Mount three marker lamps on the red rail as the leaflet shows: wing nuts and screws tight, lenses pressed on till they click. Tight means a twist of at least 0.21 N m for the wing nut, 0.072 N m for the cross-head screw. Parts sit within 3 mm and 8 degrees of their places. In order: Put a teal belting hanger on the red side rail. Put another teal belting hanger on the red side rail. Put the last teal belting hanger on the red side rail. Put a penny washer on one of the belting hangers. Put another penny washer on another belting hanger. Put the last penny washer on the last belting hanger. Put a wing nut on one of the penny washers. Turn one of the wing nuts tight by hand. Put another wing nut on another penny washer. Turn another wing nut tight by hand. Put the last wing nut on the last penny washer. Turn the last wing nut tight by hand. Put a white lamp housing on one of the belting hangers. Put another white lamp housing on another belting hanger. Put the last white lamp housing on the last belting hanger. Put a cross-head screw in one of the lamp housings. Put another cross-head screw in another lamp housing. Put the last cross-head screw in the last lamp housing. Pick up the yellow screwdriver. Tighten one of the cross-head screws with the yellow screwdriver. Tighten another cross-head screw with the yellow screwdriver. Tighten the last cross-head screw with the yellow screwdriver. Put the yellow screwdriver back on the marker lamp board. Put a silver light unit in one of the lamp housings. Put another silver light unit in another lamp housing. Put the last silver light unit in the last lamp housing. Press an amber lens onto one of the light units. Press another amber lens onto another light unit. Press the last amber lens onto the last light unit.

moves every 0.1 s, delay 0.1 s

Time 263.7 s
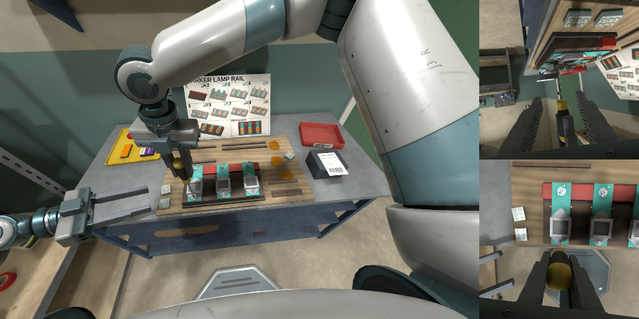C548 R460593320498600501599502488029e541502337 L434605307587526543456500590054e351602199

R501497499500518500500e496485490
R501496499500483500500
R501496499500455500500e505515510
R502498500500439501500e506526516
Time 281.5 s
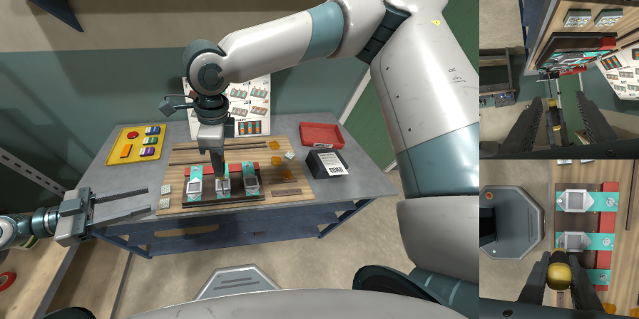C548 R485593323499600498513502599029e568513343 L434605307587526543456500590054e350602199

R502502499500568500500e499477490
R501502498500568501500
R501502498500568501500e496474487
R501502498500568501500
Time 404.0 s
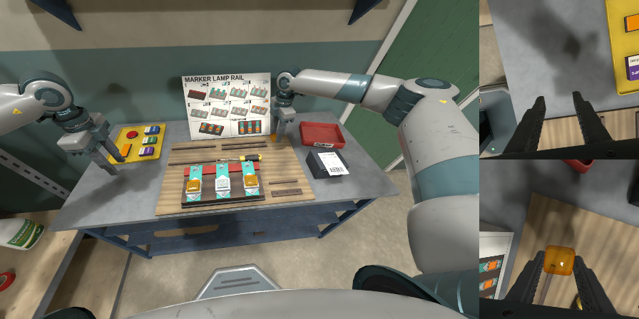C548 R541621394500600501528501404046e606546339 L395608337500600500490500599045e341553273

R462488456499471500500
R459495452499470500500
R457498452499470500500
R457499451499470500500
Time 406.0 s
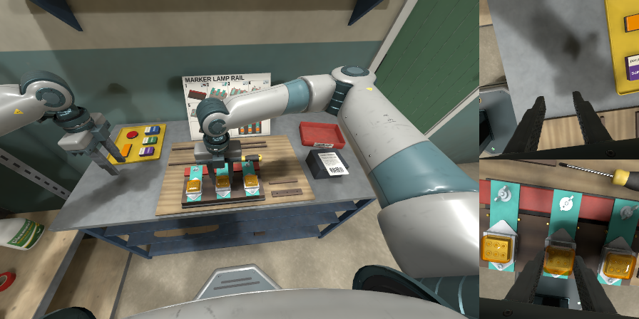C548 R484621331500600500600500510046e567547350 L395609337500600500490500599045e341553273

R501500499
R501501499
R501503499
R501504499
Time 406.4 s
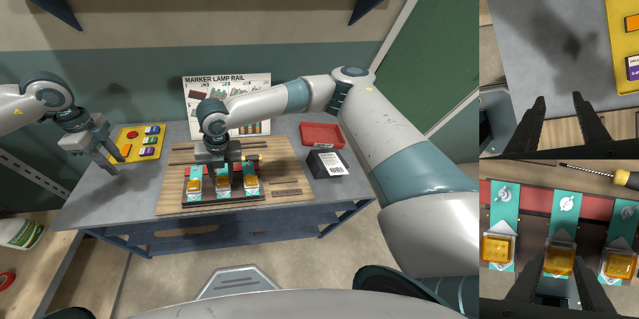C548 R484622331500600500600500510046e567547350 L395609337500600500490500599045e341553273

R501505499
R501505499
R501505500
R501505500
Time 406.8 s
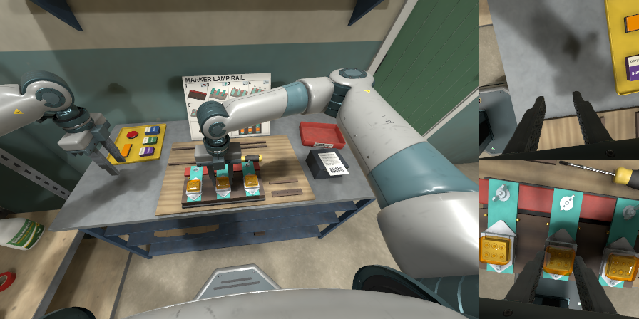C548 R484624331500600500600500510046e567549350 L395609337500600500490500599045e341553273

R501504499
R501505499
R501507499
R501509499
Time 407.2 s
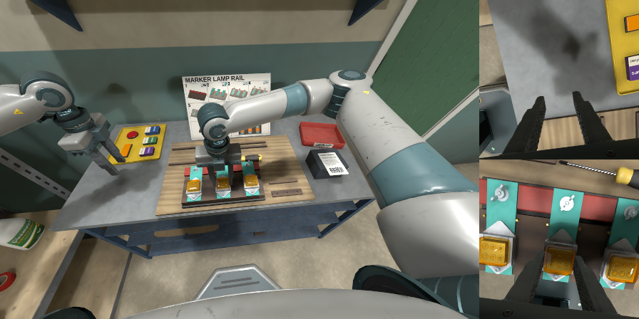C548 R484624331500600500600500510046e566550350 L395609337500600500490500599045e341553273

R501507499
R501504499
R501501499
R501499499
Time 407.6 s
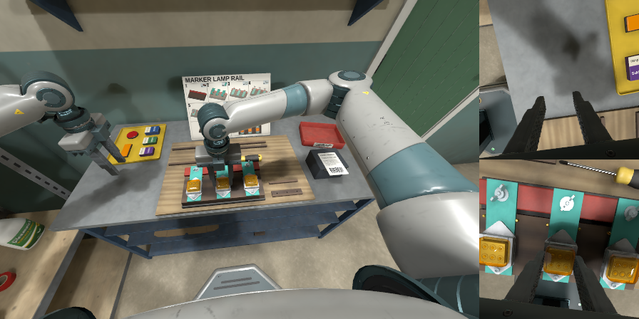C548 R484625331500600500600500510046e566550350 L395609338500600500490500599045e341553273

R501498499
R501497499
hold
R501496499
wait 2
R501499499
hold
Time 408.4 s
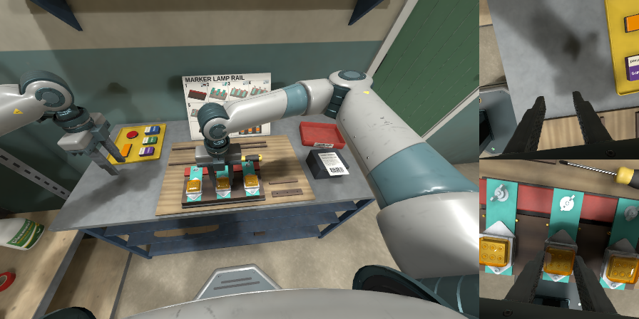C548 R484625331500600500600500510046e567550350 L395609337500600500490500599045e341553273

hold
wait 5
R501499499500500500512
hold
hold
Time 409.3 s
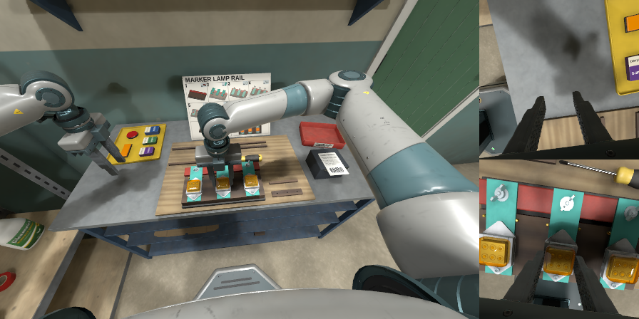C548 R484625331500600500600500510058e567550350 L395609337500600500490500599045e341553273

hold
R501498499
R501486499
R501469499
R506454501
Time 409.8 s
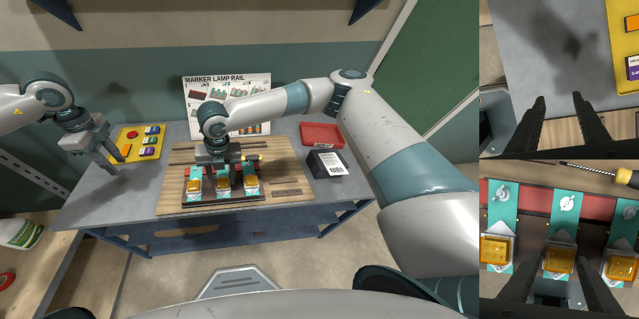C548 R484622331500600500600500510058e567549350 L395609337500600500490500599045e341553273

R513447502
R529458507
R545475512
R557490515
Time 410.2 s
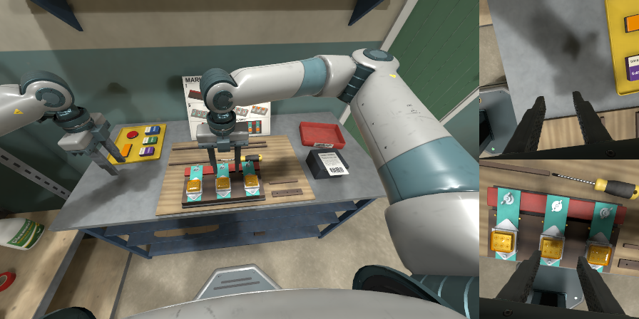C548 R491605333500600501600500510058e572539349 L395609337500600500490500599045e341553273

R562497516
R562499516e561502481
R561499517
R560499517
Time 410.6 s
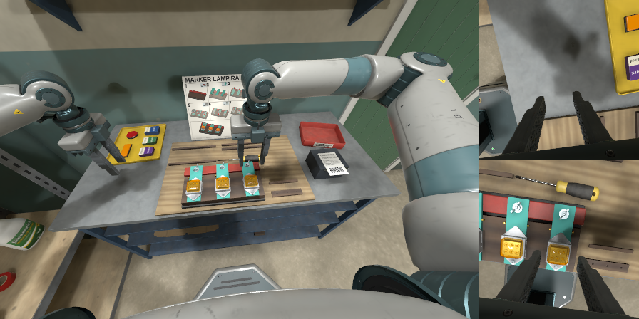C548 R512604339499600500600501510058e594539343 L395609337500600500490500599045e341553273

R561500517
R562500516
R562499516
R561499516
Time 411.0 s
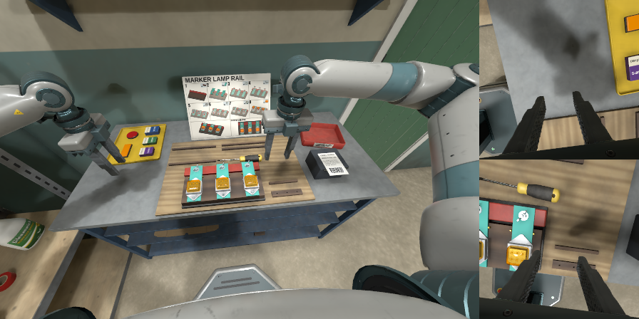C548 R534604346499600500600501510058e616541333 L395609337500600500490500599045e341553273

R560499517
R561499517e539503465
R560499517
R550506514
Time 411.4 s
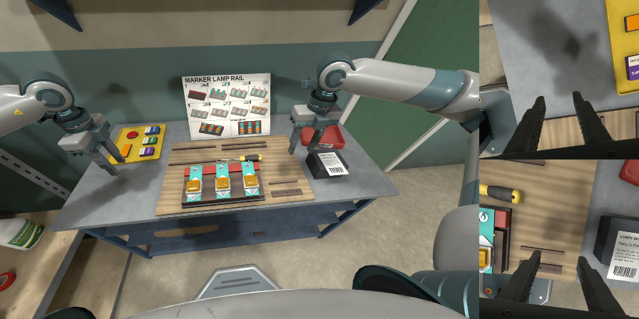C548 R556604352499600500599501510058e633543320 L395609337500600500490500599045e341553273

R537514509
R521515505
hold
hold
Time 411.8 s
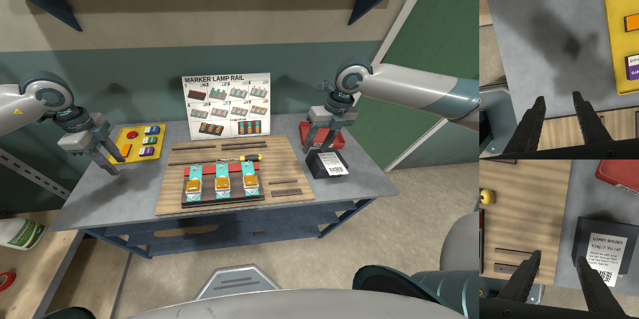C548 R569608356499600500600501510058e641546311 L395608338500600500490500599045e341553273

hold
hold
hold
hold
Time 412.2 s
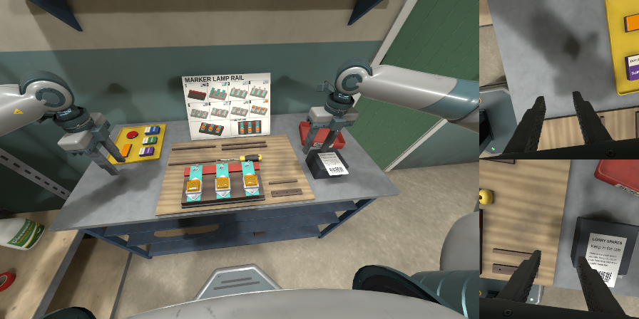C548 R569608356500600500600500510058e641546311 L395609337500600500490500599045e341553273

hold
hold
hold
hold
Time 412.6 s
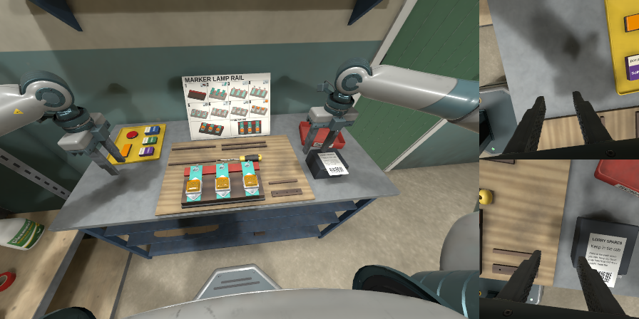C548 R569608356500600500600500510058e641546311 L395609337500600500490500599045e341553273

hold
hold
hold
hold
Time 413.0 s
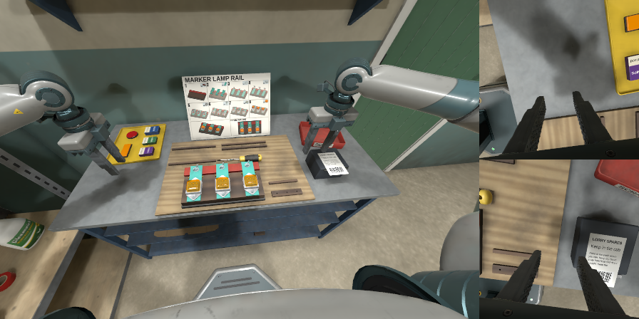C548 R569608356500600500600500510058e641546311 L395609337500600500490500599045e341553273

done
